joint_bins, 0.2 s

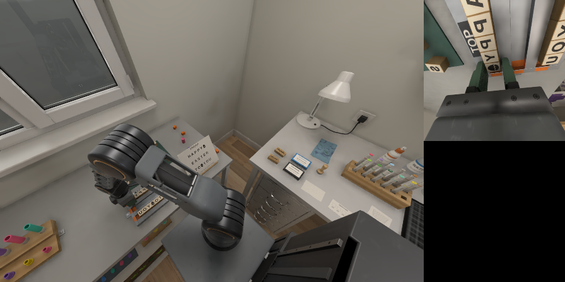R joints -30 42 106 1 32 120, 446 227 33, 0 1 -100, -100 1 0, 30. Torso joints 477. Base. Camera -3 113 742, 48 -45 -75, -69 -73 0

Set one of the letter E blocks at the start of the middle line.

128 124 129 128 131 128 103 128 128 128 128
